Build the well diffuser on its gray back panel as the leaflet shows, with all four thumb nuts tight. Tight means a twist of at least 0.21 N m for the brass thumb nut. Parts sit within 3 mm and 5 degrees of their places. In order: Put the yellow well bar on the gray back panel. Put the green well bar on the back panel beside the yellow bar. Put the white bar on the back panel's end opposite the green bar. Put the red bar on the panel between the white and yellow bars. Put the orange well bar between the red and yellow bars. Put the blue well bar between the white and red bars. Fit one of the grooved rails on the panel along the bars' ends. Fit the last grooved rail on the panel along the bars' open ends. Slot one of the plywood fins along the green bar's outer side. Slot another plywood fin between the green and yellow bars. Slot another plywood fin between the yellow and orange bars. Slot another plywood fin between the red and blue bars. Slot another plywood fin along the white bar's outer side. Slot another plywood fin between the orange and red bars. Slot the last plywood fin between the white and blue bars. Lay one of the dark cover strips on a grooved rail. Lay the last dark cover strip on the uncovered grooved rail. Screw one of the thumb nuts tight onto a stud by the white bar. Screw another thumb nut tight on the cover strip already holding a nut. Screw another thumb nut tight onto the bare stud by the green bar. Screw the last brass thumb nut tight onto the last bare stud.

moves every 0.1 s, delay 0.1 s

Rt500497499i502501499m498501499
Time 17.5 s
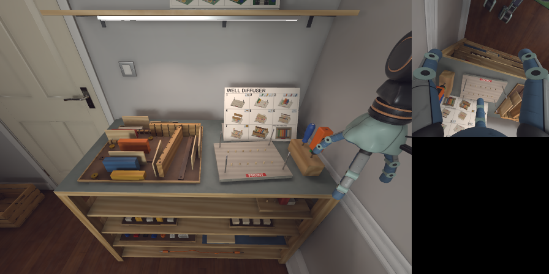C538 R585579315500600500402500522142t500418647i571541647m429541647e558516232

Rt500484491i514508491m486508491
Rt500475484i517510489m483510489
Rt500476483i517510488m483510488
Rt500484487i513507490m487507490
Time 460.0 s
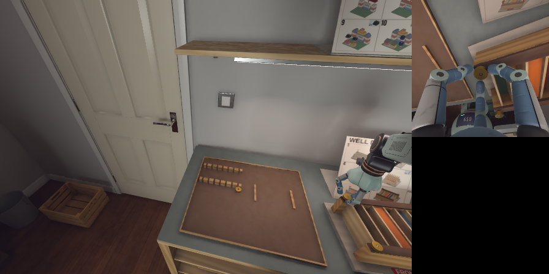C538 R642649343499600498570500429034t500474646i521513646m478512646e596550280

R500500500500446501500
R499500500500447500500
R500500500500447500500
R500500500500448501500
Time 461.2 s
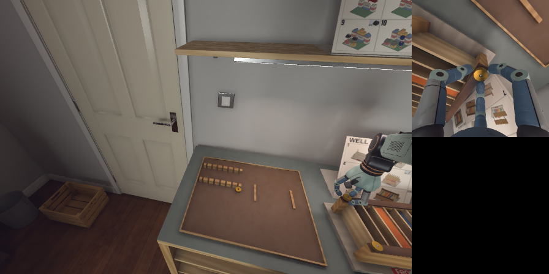C538 R642649343500600498491502600036t500474646i522513646m478513646e595549280

R500500500500447500500
R500500500500447500500
R500500500500447501500
R500501500500446501500
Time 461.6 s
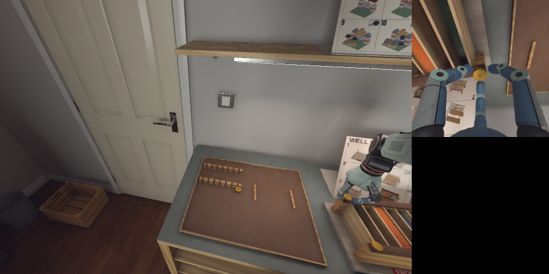C538 R642649343500600499422501563036t500474646i522513646m478513646e595549280

R500501500500446500500
R500500500500447500500
R500499500500446501500
R500500500500447501500
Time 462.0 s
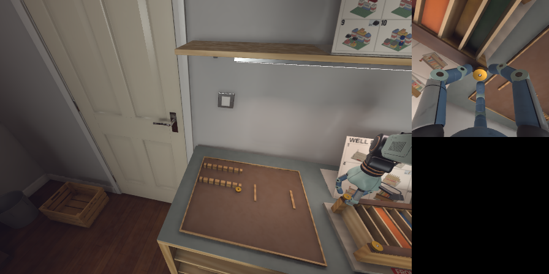C538 R642649343499600500403499475036t500474646i522513646m478513646e596549280

R500500500500451500500
R500500500500469500500
hold
hold
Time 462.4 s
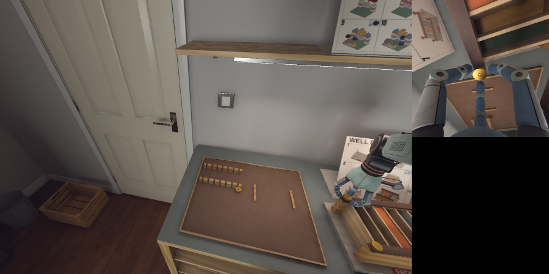C538 R642649343499600499419499441036t500474646i522513646m478513646e596549280

hold
R500501500t500505500i491495500m508495500
R500502500
Rt500505500i496498500m504497500
R500501500500503500500i499500500m501499500
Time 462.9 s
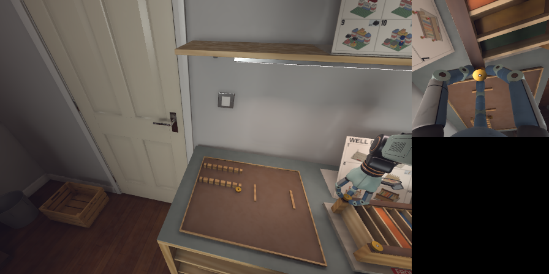C538 R642649343499600500418499442025t500478647i517510647m483510647e596549280

R500501500500522500500t500503499i496498498m504498498
R500501500500543500500t500506498i491495496m509495496
R499500500500552499500t500509496i487493494m512493494
R499500500500553499500i488495494m510493494
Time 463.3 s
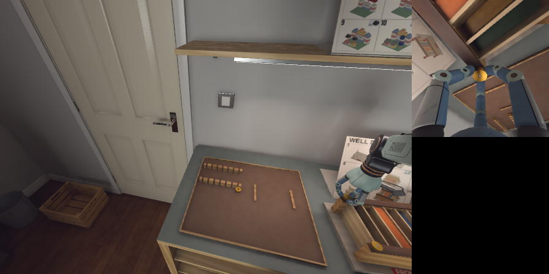C538 R642649343500600500400500492022t500480646i517508646m484510646e595549280

R500500500500553500500
R500499500500554500500i488497495
R500499500500553499500t500507497m510493495
R500499500500553499500
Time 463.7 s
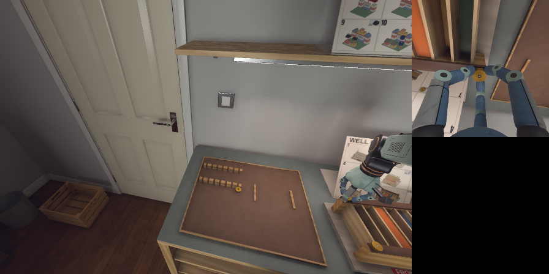C538 R642650343501600499425501567022t500480646i516508646m484510646e595549280

R500499500500554500500
R500500500500553500500
R500500499500553500500
R500499499500553500500
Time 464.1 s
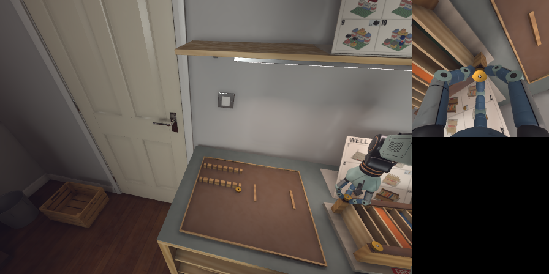C538 R642650344500600499498501600022t500481646i515509646m483510646e595550280

R500500499499553499500
R500500499499553499500
R500499499500553500500
R500500499500554500500
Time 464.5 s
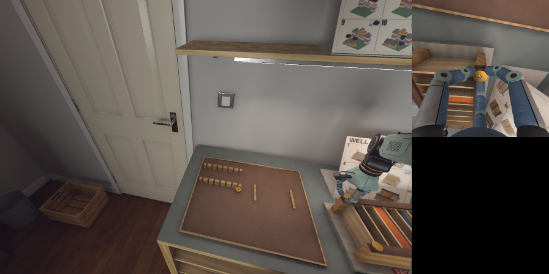C538 R642650344500600498571502570022t500481646i516509646m483510646e596550281

R500500499500553499500
R500500498500553499500
R499500498500554500500
R499500499500553500500i488497494m511492494
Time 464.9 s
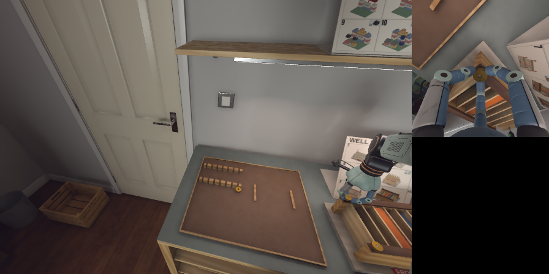C538 R642650344499600498599501486022t500481646i516509646m484510646e596550281

R499500499500554500500
R499500499500554499500
R499500499500553499500
R499499499500553500500
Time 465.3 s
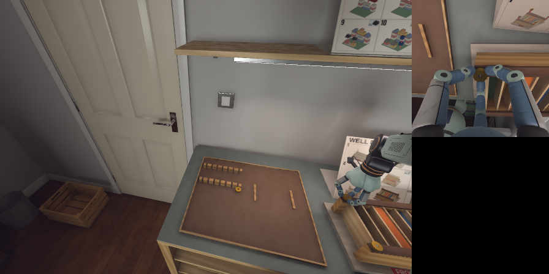C538 R642650344499600499566500425022t500481646i516509646m484510646e596550281

R499499499500554500500
R498500499500553500500
R498500499500553499500
R498499500499550500500
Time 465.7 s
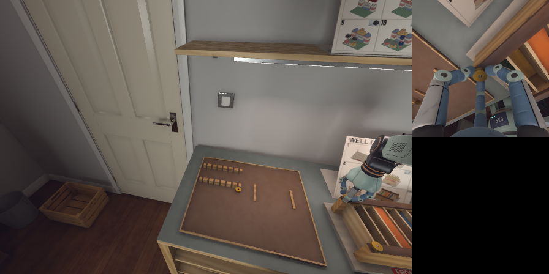C538 R642650343499600500489500401022t500480646i516509646m484510646e596550280

R498499500500530500500i487498495m510493495
R499500500500511500500
hold
hold
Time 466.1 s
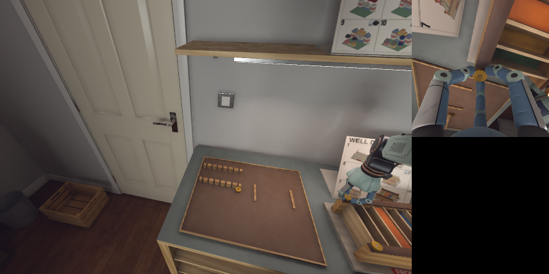C538 R642650343499600500463499407022t500480646i516509646m484510646e596550280

R498498500t500505498i490498496m508495496
R498497500500496500500t500502499i497499499m503498499
R499497500500477500500t500499500i501500500m499501500
R499497500500456500500t500497500i503502500m497502500
R499498500500447501500t500496500i504502500m496503500
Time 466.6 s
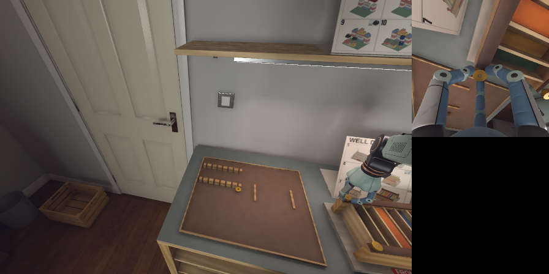C538 R642649343499600499496499400026t500478646i518510646m482510646e596549280

R499500500500446501500m497502500
R500501500500446500500t500499500
R500500501500447500500
R500500501500447501500t500499500i501501500m499501500
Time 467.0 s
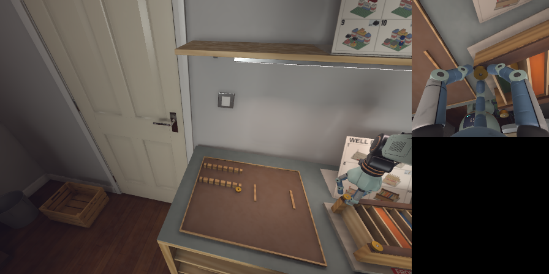C538 R642649343499600498563499422032t500476646i521511647m480512646e596550281

R500500500500447501500m498501500
R500500499500447501500i501501500
R500500500500447501500i501501500
R500500500500446501500
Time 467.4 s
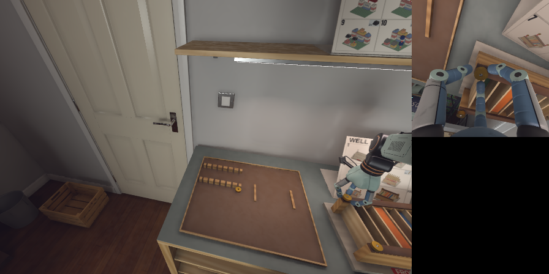C538 R642649343499600498600501502035t500475646i522512647m478513646e596550281

R500500500500447501500
R500500500500446501500
R500500500500447500500
R500500500500447500500
